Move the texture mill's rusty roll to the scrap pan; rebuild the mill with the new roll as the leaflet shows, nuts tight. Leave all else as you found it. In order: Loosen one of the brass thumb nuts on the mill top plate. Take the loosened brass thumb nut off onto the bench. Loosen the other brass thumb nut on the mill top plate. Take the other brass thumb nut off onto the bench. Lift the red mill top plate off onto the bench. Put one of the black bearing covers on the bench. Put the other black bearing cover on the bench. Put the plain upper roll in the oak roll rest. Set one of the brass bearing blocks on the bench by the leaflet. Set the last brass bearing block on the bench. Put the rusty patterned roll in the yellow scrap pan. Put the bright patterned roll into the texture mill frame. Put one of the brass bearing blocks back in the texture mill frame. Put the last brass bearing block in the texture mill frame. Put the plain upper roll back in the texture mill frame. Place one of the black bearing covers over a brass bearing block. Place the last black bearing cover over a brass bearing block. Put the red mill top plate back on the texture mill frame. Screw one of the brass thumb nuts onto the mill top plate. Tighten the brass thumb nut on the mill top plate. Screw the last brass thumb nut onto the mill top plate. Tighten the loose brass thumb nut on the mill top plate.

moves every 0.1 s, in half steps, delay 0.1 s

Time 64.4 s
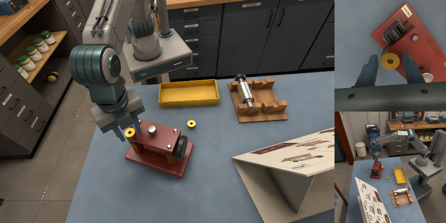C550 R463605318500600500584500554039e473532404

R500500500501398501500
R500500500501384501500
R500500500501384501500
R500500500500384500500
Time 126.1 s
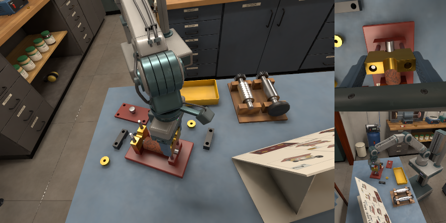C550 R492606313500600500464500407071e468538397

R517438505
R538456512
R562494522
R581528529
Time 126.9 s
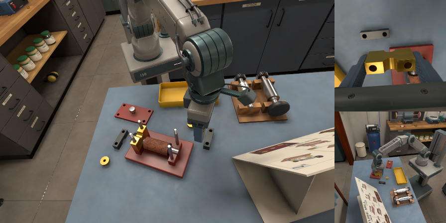C550 R517609321500600500464500407071e480538400

R578564529
R570562526
R550560518
R531552511
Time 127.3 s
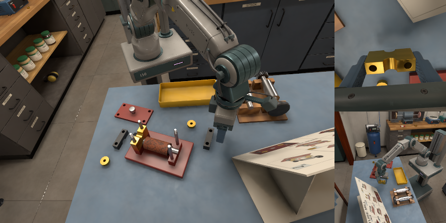C550 R531623326500600500463500407071e487542399

R514530505
hold
hold
hold
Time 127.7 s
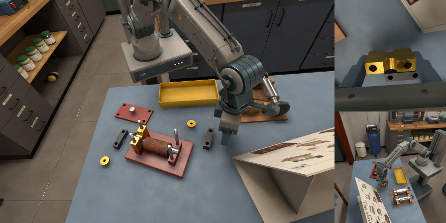C550 R533627327500600500463500407071e489543399

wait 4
R500496500
hold
hold
hold
R499514501
R499528501
R499532501
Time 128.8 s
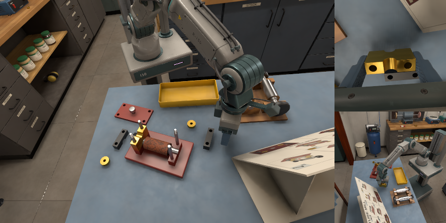C550 R533629327500600500463500407071e489544398

R500520500
R500508500
R500502500
hold
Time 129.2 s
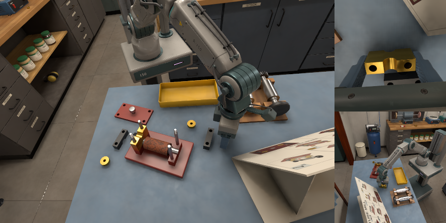C550 R533632327500600500463500407071e489545397

hold
R500498500
hold
hold
hold
R500500500500500500519
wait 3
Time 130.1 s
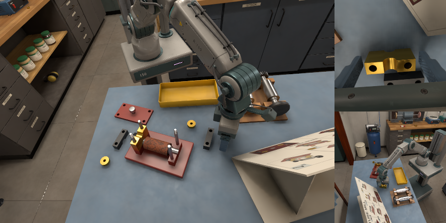C550 R533632327500600500463500407090e489545397

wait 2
R500476500
R499452501
R494428500
R489422500
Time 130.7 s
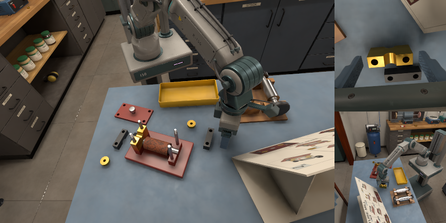C550 R533624327500600500463500407090e488542399

R469416498
R445418496
R418432495
R404448495
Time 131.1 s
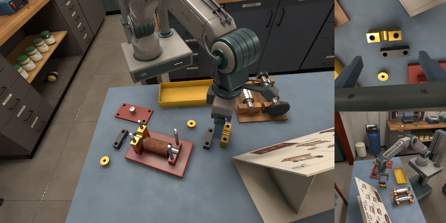C550 R523608326500600500464500407090e482535403

R392462496
R387468496
R384474496
R385474494
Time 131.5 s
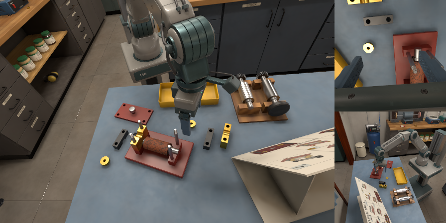C550 R501601325500600500464500407090e471528407

R385474494
R385476494
R390482496
R397490494
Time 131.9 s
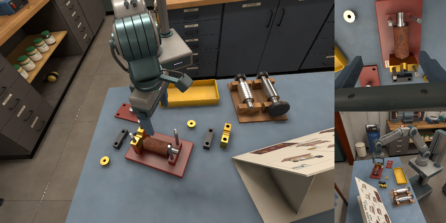C550 R478597324500600500464500407090e461525410

R418508495
R442524496
R470522499
hold
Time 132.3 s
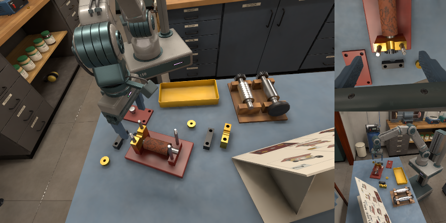C550 R465600324500600500464500407090e456525410

hold
hold
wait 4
R503522500
R503544500
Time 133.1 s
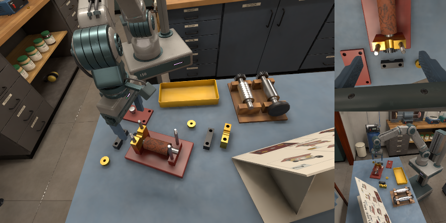C550 R465600323500600500464500407090e456525410

R501562501
R501562501
R501560501
R500556500
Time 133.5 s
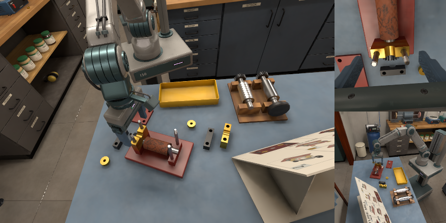C550 R465612324500600500464500407090e456527407

R500546500
R500534500
R501518501
hold
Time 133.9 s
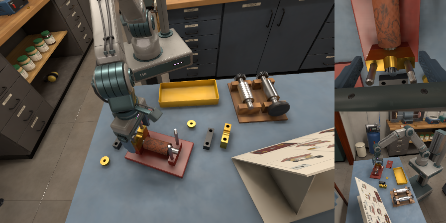C550 R465621324500600500464500407090e456529405

R500500500
hold
hold
R500498500500500500474
hold
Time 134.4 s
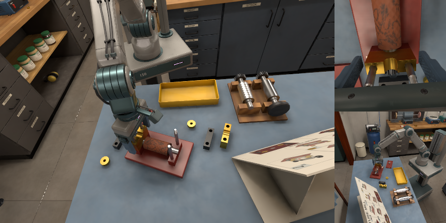C550 R465621324500600500464500407088e456529405

hold
hold
hold
hold
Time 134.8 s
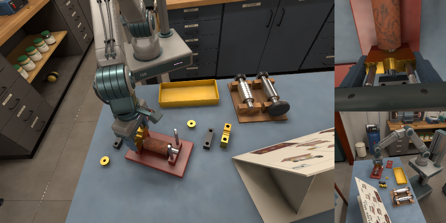C550 R465621324500600500464500407072e456529405

R500478500500500500490
R500454500
R500434500
R500430500
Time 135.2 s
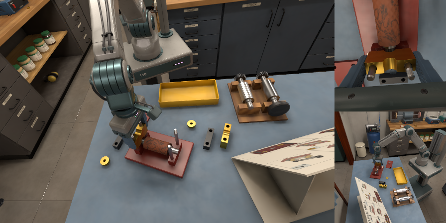C550 R465614324500600500464500407071e456527407

R500430500
R499430501
R492434503
R479444507
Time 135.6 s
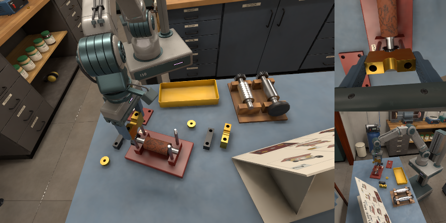C550 R465600324500600500464500407071e456525410

R455484517
R431524528
R418552532
R420560531
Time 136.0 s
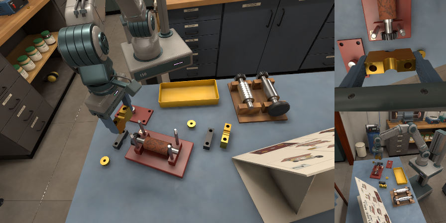C550 R453603328500600500464500407071e451522414

R425564531
R430566529
R434566528
R442564522
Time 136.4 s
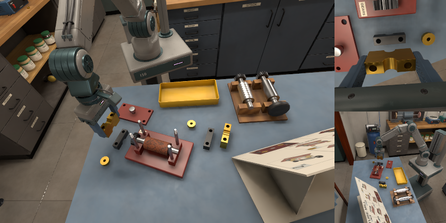C550 R439617334500600500464500407071e445522414

R458558517
R475550512
R489530506
hold
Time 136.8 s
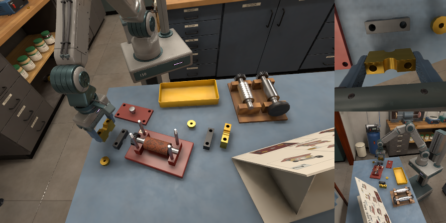C550 R432627336500600500464500407071e442524412

hold
R501496501
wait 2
R500512500
R500528500
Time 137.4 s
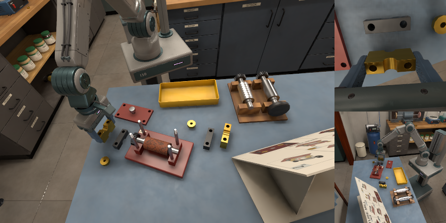C550 R432627336500600500464500407071e442525412

R500532500
R501522501
hold
hold
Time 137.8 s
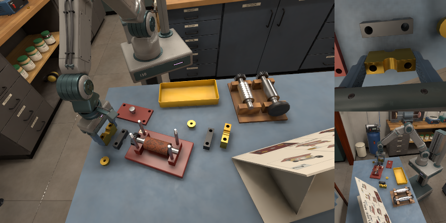C550 R432632336500600500464500407071e442526410

R500504500
hold
hold
R500498500
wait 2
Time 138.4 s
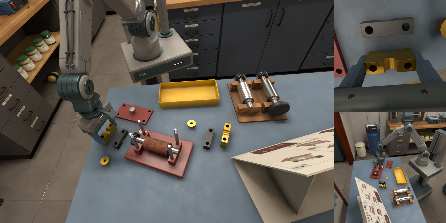C550 R432632336500600500464500407071e442526410

hold
R500500500500500500519
hold
hold
hold
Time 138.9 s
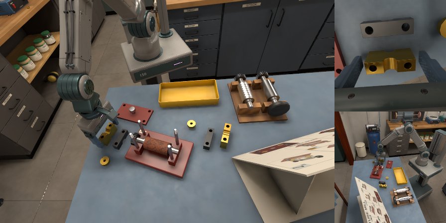C550 R432632336500600500464500407090e442526410

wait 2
R500478500
R501456499
R507436496
R518432493
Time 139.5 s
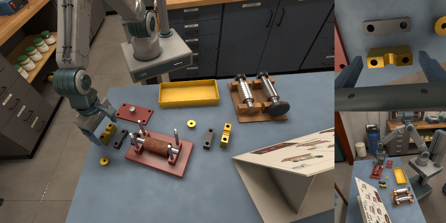C550 R433625336500600500464500407090e443524413

R544432484
R569438475
R587450465
R593456462
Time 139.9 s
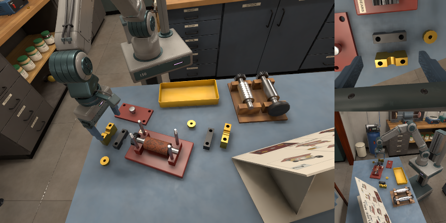C550 R445612331500600500464500407090e448522414

R596462462
R599462462
R599464462
R596464462
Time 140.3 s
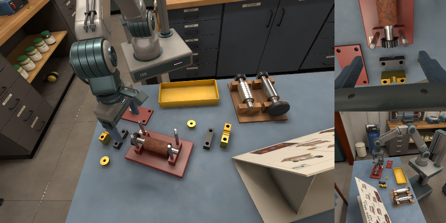C550 R464604324500600500464500407090e456525409

R580472469
R562478477
R532488487
hold
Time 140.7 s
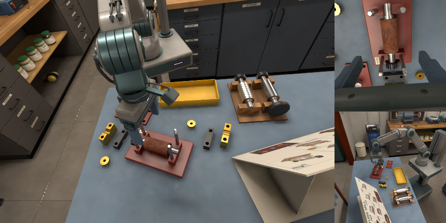C550 R478600319500600500464500407090e462529405

hold
hold
hold
R500526500500500500469
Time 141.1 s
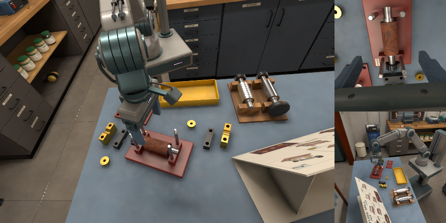C550 R477600319500600500464500407090e462529405

R500554500
R500574500
R499578501
R499578501
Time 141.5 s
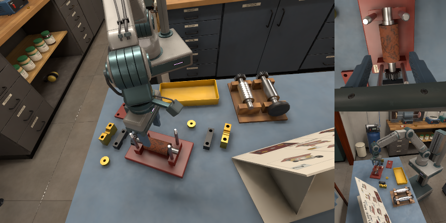C550 R477613319500600500464500407059e462531403

R500576500
R500560500
R500544500
R500522500
